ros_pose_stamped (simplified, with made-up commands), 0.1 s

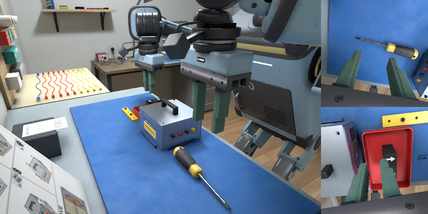R 472 -155 135, 0 0 -100, 11 -99 0, 19. L 544 221 199, 0 0 -100, 0 -100 0, 40. Base. Camera 773 461 365, -44 -80 -40, -87 49 -1
right_pose: {position: {x: 0.4723, y: -0.1555, z: 0.1348}, orientation: {x: -0.998, y: -0.057, z: 0.001, w: 0.002}}
right_gripper: {position: 0.0186}
left_pose: {position: {x: 0.5444, y: 0.2207, z: 0.1986}, orientation: {x: -1.000, y: 0.002, z: 0.000, w: 0.001}}
left_gripper: {position: 0.0404}
base: {forward: 0.0000, left: 0.0000, turn_left: 0.000}

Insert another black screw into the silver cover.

right_pose: {position: {x: 0.4887, y: -0.2007, z: 0.1216}, orientation: {x: -0.984, y: -0.179, z: -0.003, w: 0.000}}
left_pose: {position: {x: 0.5444, y: 0.2206, z: 0.1988}, orientation: {x: -1.000, y: 0.002, z: 0.001, w: 0.001}}
base: {forward: 0.0000, left: -0.0001, turn_left: 0.000}
